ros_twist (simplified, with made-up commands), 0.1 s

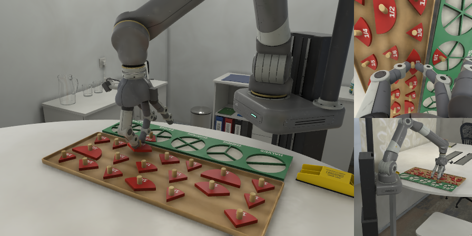R 559 157 52, -4 -4 -100, -70 -71 6, 9, tips 0 -18 176, 30 122 160, 0 15 178, -30 121 160. Base. Camera 666 904 393, -26 -90 -35, -96 27 1

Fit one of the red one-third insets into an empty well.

twist: {linear: {x: -0.056, y: 0.024, z: 0.075}, angular: {x: 0.00, y: -0.01, z: 0.84}}
gripper: {position: 0.000}
thumb: {thumb_x: 0.000, thumb_y: 0.011, thumb_z: -0.002}
index: {index_x: 0.000, index_y: 0.000, index_z: 0.000}
middle: {middle_x: 0.000, middle_y: 0.000, middle_z: 0.000}
ring: {ring_x: 0.000, ring_y: -0.009, ring_z: 0.005}
cmd_vel: {linear: {x: 0.000, y: 0.000}, angular: {z: 0.00}}
